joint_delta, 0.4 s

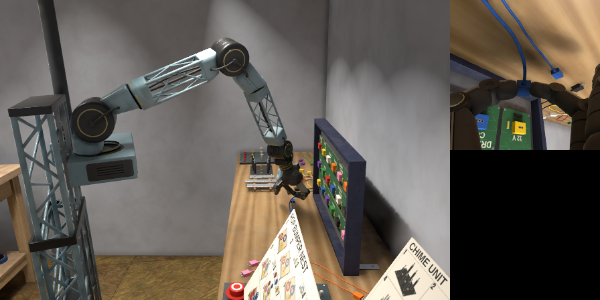R joints 3 65 13 91 -34 2 -77, 871 133 77, 39 19 -90, -36 93 4, 14, tips 0 -21 157, 30 107 171, 0 16 160, -30 108 170. Torso joints 748. Base. Camera 162 -1255 753, 25 93 -28, 96 -27 -5

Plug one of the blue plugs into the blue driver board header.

R338489317490662502687486t500509495i500501499m500485492r500500500 B500500500
